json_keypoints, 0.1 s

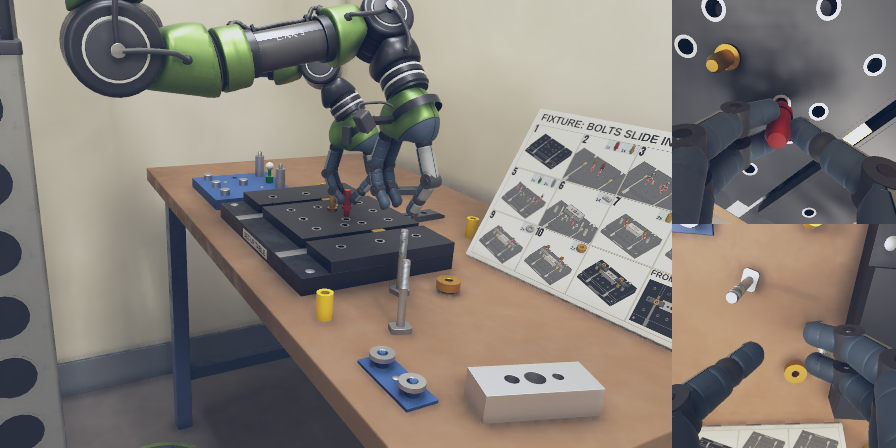R 381 -299 173, 0 0 -100, -17 99 0, 26, tips 0 -22 146, 12 21 146, -12 21 146. L 453 -30 98, -1 2 -100, 64 -77 -2, 5, tips 0 11 145, 12 -12 146, -12 -11 146. Base. Camera -80 -953 413, 46 83 -33, 88 -47 5
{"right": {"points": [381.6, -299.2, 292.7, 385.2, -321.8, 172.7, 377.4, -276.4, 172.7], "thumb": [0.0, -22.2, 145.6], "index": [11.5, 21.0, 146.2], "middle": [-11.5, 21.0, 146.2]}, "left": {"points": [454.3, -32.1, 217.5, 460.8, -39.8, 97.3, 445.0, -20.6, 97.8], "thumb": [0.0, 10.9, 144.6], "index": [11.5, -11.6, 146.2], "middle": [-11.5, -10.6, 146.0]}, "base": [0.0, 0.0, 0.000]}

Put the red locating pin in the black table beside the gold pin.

{"right": {"points": [381.8, -299.4, 292.6, 385.5, -322.3, 172.6, 377.5, -276.3, 172.6], "thumb": [0.0, -22.4, 145.7], "index": [11.5, 21.4, 146.3], "middle": [-11.5, 21.4, 146.3]}, "left": {"points": [455.5, -33.8, 209.8, 459.2, -37.8, 89.5, 446.5, -22.4, 90.3], "thumb": [0.0, 2.9, 141.4], "index": [11.5, -3.9, 143.2], "middle": [-11.5, -4.3, 143.7]}}
